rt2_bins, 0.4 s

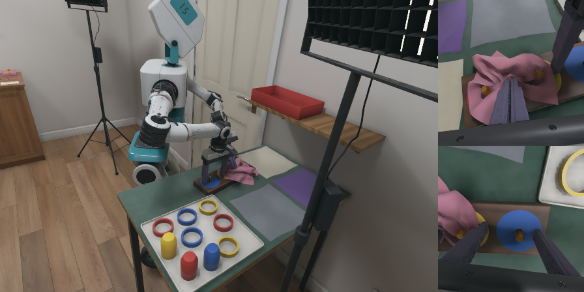R 272 -356 43, -5 8 -100, -86 -51 0, 90. L 382 -258 48, 32 -56 -76, -88 -48 -2, 2. Base. Camera 150 -1281 723, 13 87 -48, 99 -10 8

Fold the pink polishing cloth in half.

0 128 129 119 128 128 128 76 128 128 128 128 128 128 255 128 128 128
